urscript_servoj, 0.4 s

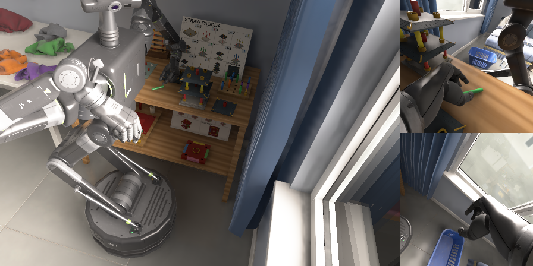R joints 76 119 -22 140 121 -81 30, 206 -335 1161, 1 0 -100, 100 8 1, 23, tips 15 20 125, 15 73 125, 7 44 74, -10 40 66, -22 39 59. L joints 76 111 -129 94 149 -74 -86, 42 440 807, -51 -51 -69, -71 71 0, 14, tips 15 -27 124, 15 -67 126, 6 -44 74, -10 -40 66, -22 -39 59. Torso joints 281. Base. Camera 500 -852 1757, -12 70 -70, 97 24 8
servoj([1.3344, 2.0837, -0.3909, 2.4520, 2.1039, -1.4201, 0.5156]) # right
rq_move(193) # right
set_thumb([0.015, 0.020, 0.125]) # right
set_index([0.015, 0.073, 0.125]) # right
set_middle([0.007, 0.044, 0.074]) # right
set_ring([-0.010, 0.040, 0.066]) # right
set_little([-0.022, 0.039, 0.059]) # right
servoj([1.3264, 1.9396, -2.2487, 1.6358, 2.6031, -1.2902, -1.4994]) # left
rq_move(219) # left
set_thumb([0.015, -0.027, 0.124]) # left
set_index([0.015, -0.067, 0.126]) # left
set_middle([0.006, -0.044, 0.074]) # left
set_ring([-0.010, -0.040, 0.066]) # left
set_little([-0.022, -0.039, 0.059]) # left
set_torso([0.281])
set_base([0.000, 0.000, 0.0000])

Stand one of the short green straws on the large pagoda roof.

set_index([0.015, 0.074, 0.125]) # right
set_little([-0.021, 0.039, 0.059]) # right
servoj([1.3744, 1.8475, -2.3914, 1.5625, 2.6782, -1.2386, -1.5882]) # left
rq_move(222) # left
set_thumb([0.015, -0.028, 0.124]) # left
set_index([0.015, -0.066, 0.126]) # left
set_little([-0.021, -0.040, 0.060]) # left
set_base([0.000, 0.000, -0.0001])
